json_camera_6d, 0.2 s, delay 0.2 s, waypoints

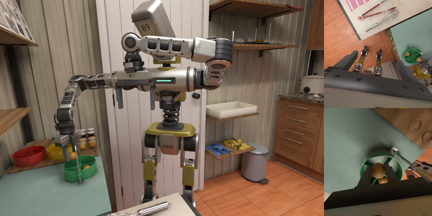R -438 233 871, 3 97 23, 37 -23 90, 36. L -91 -8 638, 3 97 23, -97 -3 24, 110. Base. Camera 503, -3 -97 -23
{"right": {"position": [-0.438, 0.233, 0.871], "rotation": [-0.928, -0.064, 0.366, 0.371, -0.228, 0.900], "gripper": 0.036}, "left": {"position": [-0.091, -0.008, 0.638], "rotation": [-0.243, 0.233, -0.941, -0.970, -0.031, 0.243], "gripper": 0.110}, "base": [0.000, 0.000, 0.000]}

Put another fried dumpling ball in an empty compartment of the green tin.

{"right": {"position": [-0.437, 0.265, 0.879], "rotation": [-0.928, -0.060, 0.367, 0.371, -0.224, 0.901], "gripper": 0.035}, "left": {"position": [-0.091, -0.008, 0.638], "rotation": [-0.243, 0.234, -0.941, -0.970, -0.031, 0.243], "gripper": 0.110}, "base": [0.000, 0.000, -0.001]}
